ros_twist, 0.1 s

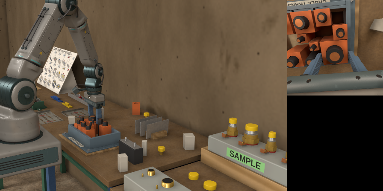R 444 169 73, 1 0 -100, -2 100 0, 64. Base. Camera -293 -1347 629, 53 81 -26, 84 -55 1

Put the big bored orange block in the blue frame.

twist: {linear: {x: 0.019, y: 0.012, z: 0.140}, angular: {x: 0.00, y: 0.00, z: 0.09}}
gripper: {position: 0.064}
cmd_vel: {linear: {x: 0.000, y: 0.000}, angular: {z: 0.00}}
